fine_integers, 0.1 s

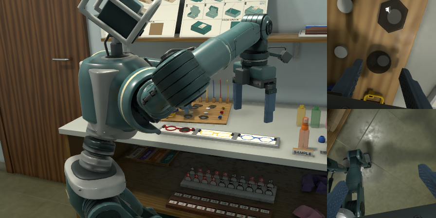R 252 -386 1088, 0 0 -100, -2 -100 0, 110. L 470 331 854, 0 0 -100, -67 -74 0, 58. Base. Camera -291 -1014 1365, 40 86 -31, 90 -44 -5
25238,-38636,108753,-31413,348,-13,11000,47013,33098,85438,29286,-11330,-22,5763,0,0,0

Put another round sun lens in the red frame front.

25231,-38641,108733,-31413,349,-8,11000,47298,33537,85223,29333,-11243,-24,5763,13,-6,-2
